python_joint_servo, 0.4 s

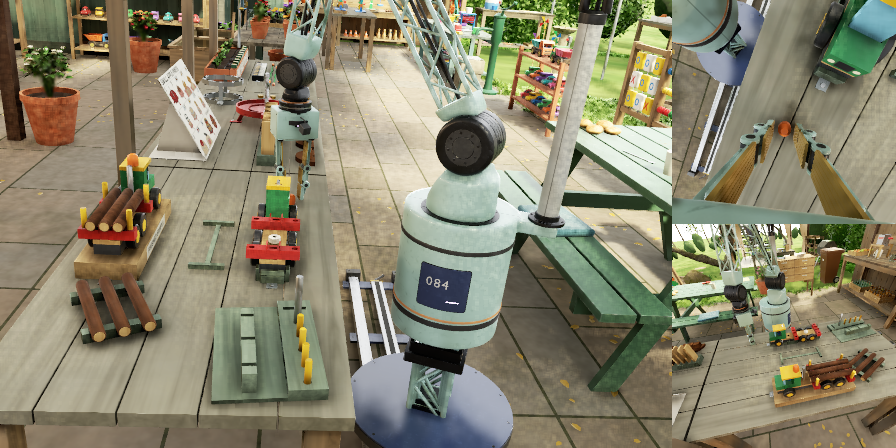R joints 99 29 139 -1 12 -134, -45 -486 39, 0 1 -100, 60 -80 -1, 40. Torso joints 34. Base. Camera 1509 122 667, -88 -26 -40, -32 95 7
arm.servo_j([1.721, 0.505, 2.433, -0.024, 0.208, -2.339])
arm.gripper.move(0.040)
torso.move(0.034)
base.move(0.000, 0.000, 0.000)

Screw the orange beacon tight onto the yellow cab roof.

arm.servo_j([1.721, 0.525, 2.439, -0.029, 0.179, -2.333])
